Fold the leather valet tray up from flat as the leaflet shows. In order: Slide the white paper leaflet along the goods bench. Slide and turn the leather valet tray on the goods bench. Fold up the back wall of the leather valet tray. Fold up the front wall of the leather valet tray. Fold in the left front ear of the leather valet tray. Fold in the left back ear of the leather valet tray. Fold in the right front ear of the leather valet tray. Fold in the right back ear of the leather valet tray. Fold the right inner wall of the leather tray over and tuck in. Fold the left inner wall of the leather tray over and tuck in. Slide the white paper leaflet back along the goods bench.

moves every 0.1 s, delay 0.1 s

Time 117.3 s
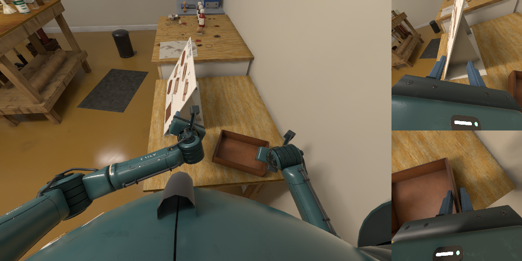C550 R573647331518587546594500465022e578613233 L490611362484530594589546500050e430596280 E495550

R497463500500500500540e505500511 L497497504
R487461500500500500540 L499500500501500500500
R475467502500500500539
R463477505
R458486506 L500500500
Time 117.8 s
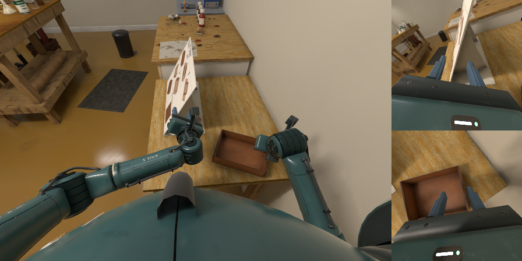C550 R565629332517587547594500465054e577613240 L488610364480522595587550506050e431595280 E495550

R472493503
hold
hold
hold
hold
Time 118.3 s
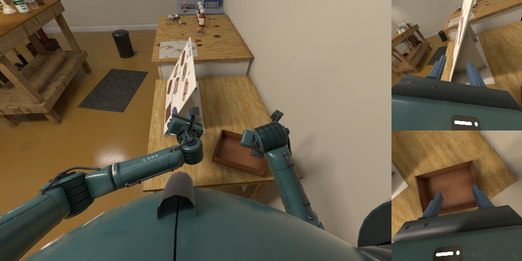C550 R555626333517587547594500465070e570614246 L488610364480522595587550506050e431595280 E495550

hold
hold
R500501500
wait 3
L498502509500499500480
L496504517e503494507
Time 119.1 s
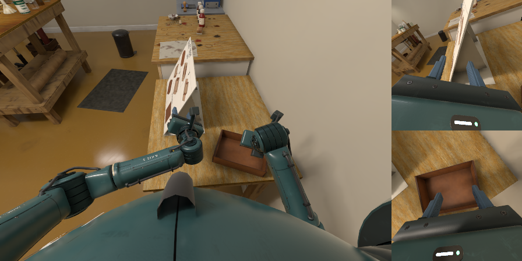C550 R555627333517587547594500465070e570614246 L488610365480522595587550506050e431595280 E495550

R500500500 L496505520
L496505520
L496504520
L496504518
L497503511
